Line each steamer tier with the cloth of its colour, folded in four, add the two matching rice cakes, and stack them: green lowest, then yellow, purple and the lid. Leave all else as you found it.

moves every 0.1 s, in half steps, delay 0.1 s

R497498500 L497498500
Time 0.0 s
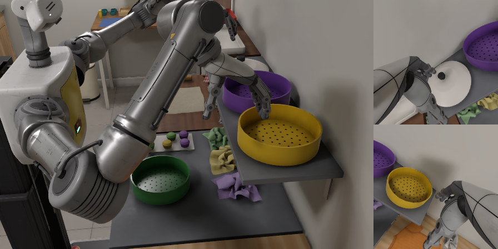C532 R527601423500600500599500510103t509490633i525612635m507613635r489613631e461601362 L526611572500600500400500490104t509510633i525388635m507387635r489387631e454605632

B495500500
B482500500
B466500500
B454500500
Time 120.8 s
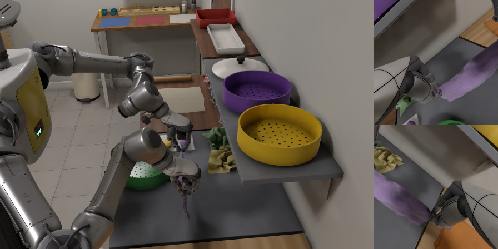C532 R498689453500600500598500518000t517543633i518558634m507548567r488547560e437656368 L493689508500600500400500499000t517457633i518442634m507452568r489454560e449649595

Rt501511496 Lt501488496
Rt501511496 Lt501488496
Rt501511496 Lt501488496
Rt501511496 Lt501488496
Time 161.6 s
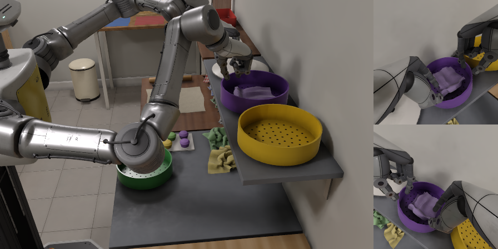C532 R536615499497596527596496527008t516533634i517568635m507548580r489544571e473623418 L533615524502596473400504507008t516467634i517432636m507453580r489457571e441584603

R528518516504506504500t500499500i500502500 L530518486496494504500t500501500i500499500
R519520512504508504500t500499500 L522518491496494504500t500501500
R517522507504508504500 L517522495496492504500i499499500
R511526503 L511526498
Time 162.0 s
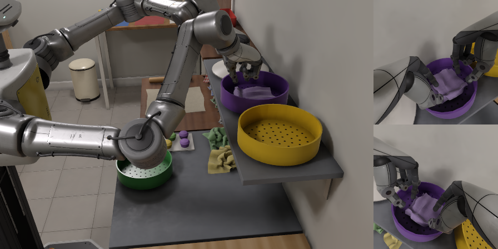C532 R542620502494595530598499522010t516532634i517569635m507548580r489544571e474623424 L540620522500595469400501502010t515468634i517431636m507453580r489457571e446586597

R507528502 L507528499
R503530500 L503530500
R500530500 L501530501
R500530500 L500530500
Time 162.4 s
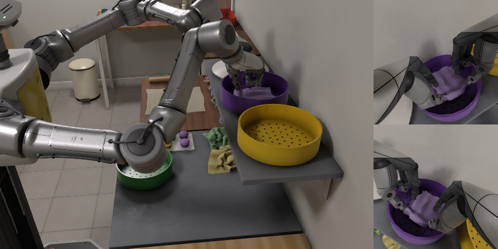C532 R544626502494595530598500521010t515532634i517569635m507548580r489544571e474627424 L542626522500595469400500501010t515469634i516431636m507453580r489457571e448590596

R500530500 L500528500
R499526499 L499526499
R499522499 L497524500
R496520498 L496520498e504508496
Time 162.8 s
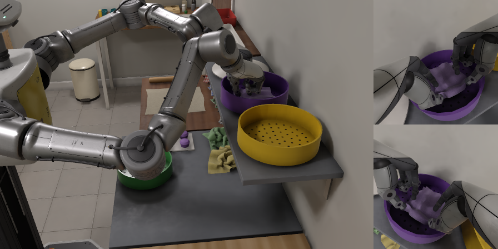C532 R544632502494595530598500521010t515532634i517569635m507548580r489544571e473631423 L542632522500595469400500500010t515469634i516431636m507453580r489457571e448593597

R494520500 L494520500
R496518498 L496516498
R496514498 L496514501
R497508500 L497510500
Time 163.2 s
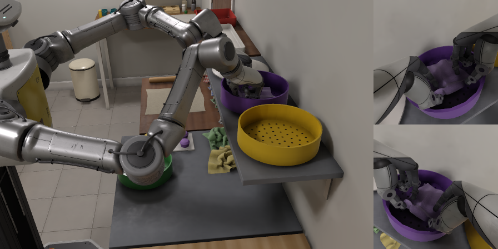C532 R544637502494595530598500521010t515532634i517569635m507548580r489544571e473635422 L542636522500595469400500500010t515469634i516431636m507453580r489457571e449595598

R497502500
hold
hold
hold
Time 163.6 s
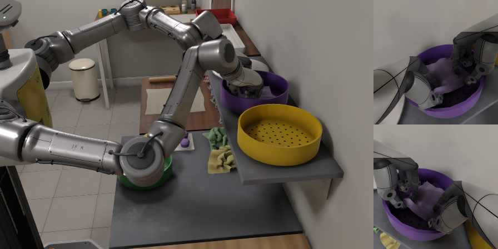C532 R544638502494595530598500521010t515532634i517569635m507548580r489544571e473636422 L542638522500595469400500500010t515469634i516431636m507453580r489457571e449595598

hold
R499500499 L499498501
hold
R499498499 L499500499
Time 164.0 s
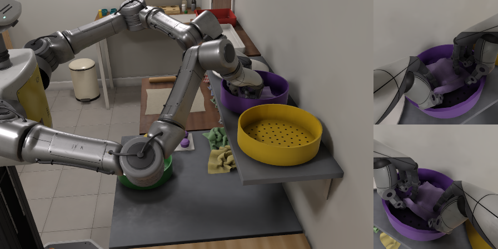C532 R544638502494595530598500521010t515532634i517569635m507548580r489544571e473636422 L542638522500595469400500500010t515469634i516431636m507453580r489457571e449595598

hold
hold
hold
hold
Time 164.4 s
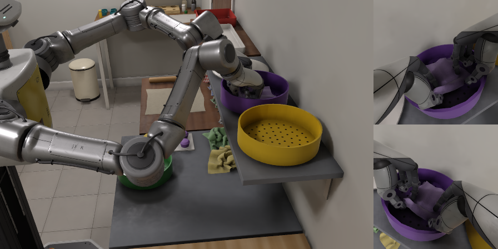C532 R544638502494595530598500521010t515532634i517569635m507548580r489544571e473636422 L542638522500595469400500500010t515469634i516431636m507453580r489457571e449596598

R497502500 L497500500
R497504500 L497502500
R497504500 L497504500
R497504497t500499500 L496504498
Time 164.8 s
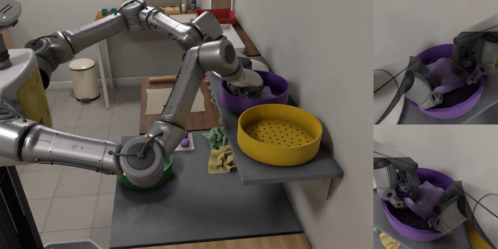C532 R544638502494595530598500521010t516532634i517569635m507548580r489544571e473636422 L542638522500595469400500500010t515469634i516431636m507453580r489457571e449596598

Li500499500
hold
R497500500i499500500
R497500500500500500500 Li500499500
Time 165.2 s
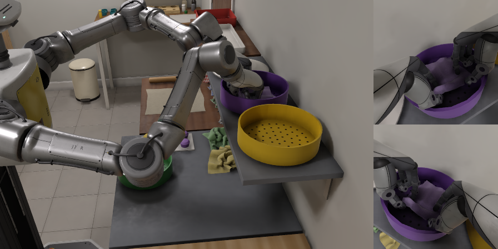C532 R544639502494595530598500521010t516532634i517569635m507548580r489544571e473636422 L542639522500595469400501500010t515468634i517431635m507453580r489457571e449596598

Rt500501500 Lt500499500i500501500
Lt500497499i500503499
Rt500505499i500496499m500499498r500500499 Lt501492498i501507498m500500497r500500497
Rt501509498i502491498m500500496r500500497 Lt501490498i501509498
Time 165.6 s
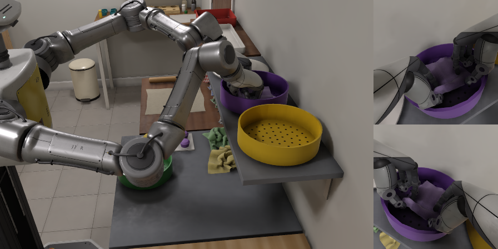C532 R544639502494595530598500521009t516533634i516569635m507548580r489544571e473636422 L542639522500595469400501500008t516467634i517433635m507453580r489457571e449596598

Rt500509498i501492498 Lt500492498i501507498m500500496r500500497
Rt500507498m500500497r500500497 Lt500495499m500500497r500500497
Rt500504499i500497499m500500497r500500497 L497498500t499497499i500503499m500500497r500500497
Rt499503499m500500497r500500497 Lt499498500m500500497r500500497
